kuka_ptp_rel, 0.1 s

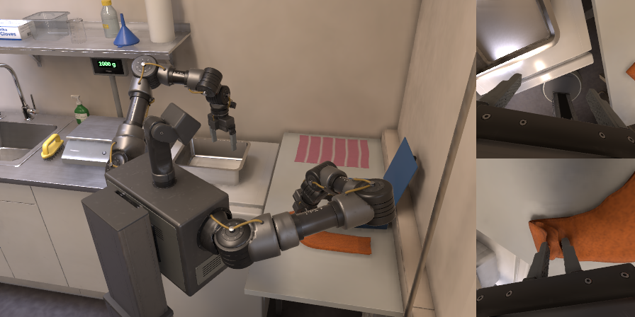R joints 104 39 -110 118 -50 -1 13, 505 -150 36, 17 39 -90, -37 -83 -43, 22. L joints 134 30 -119 107 -71 36 -20, 496 226 213, 0 -7 -100, -7 -100 7, 110. Torso joints 702. Base. Camera -477 -833 1055, 59 60 -54, 69 -72 -4

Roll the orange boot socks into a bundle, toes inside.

R: PTP_REL {A1 1.56, A2 -2.83, A3 -0.22, A4 -1.56, A5 -3.00, A6 2.55, A7 1.65}
R: GRIP(29.9)
L: PTP_REL {A1 -0.03, A2 -0.10, A3 0.00, A4 -0.09, A5 0.00, A6 0.02, A7 0.00}
L: GRIP(110.0)
